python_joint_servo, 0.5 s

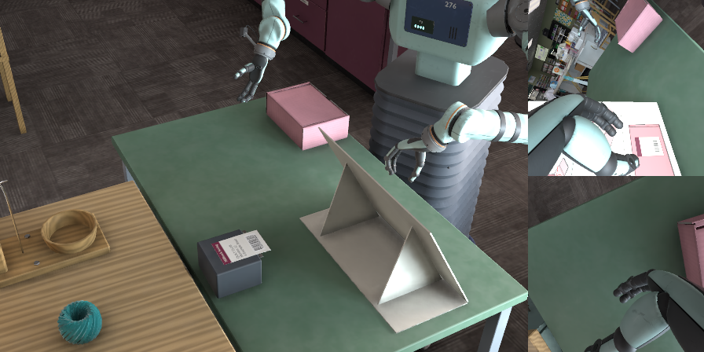R joints 57 106 -91 129 29 -36 -82, 427 -433 961, 98 -3 -21, -21 1 -98, 69, tips 12 -2 105, 18 80 105, 4 81 105. L joints 46 45 -34 95 -120 81 102, 513 136 948, 24 -5 -97, 1 100 -4, 36, tips 13 -15 104, 18 -64 105, 3 -63 105. Torso joints 289. Base. Camera 1760 642 1901, -65 -48 -59, -59 80 0
right.servo_j([1.003, 1.848, -1.580, 2.248, 0.505, -0.624, -1.436])
right.gripper.move(0.069)
right.move_thumb(0.012, -0.002, 0.105)
right.move_index(0.018, 0.080, 0.105)
right.move_middle(0.004, 0.081, 0.105)
left.servo_j([0.805, 0.782, -0.588, 1.649, -2.098, 1.411, 1.775])
left.gripper.move(0.036)
left.move_thumb(0.013, -0.015, 0.104)
left.move_index(0.018, -0.064, 0.105)
left.move_middle(0.003, -0.063, 0.105)
torso.move(0.289)
base.move(0.000, 0.000, 0.000)

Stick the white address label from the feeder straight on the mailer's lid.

right.servo_j([0.997, 1.857, -1.582, 2.250, 0.489, -0.612, -1.428])
right.gripper.move(0.070)
left.servo_j([0.804, 0.783, -0.589, 1.663, -2.105, 1.411, 1.787])
left.move_thumb(0.013, -0.015, 0.105)
base.move(0.066, 0.075, 0.252)
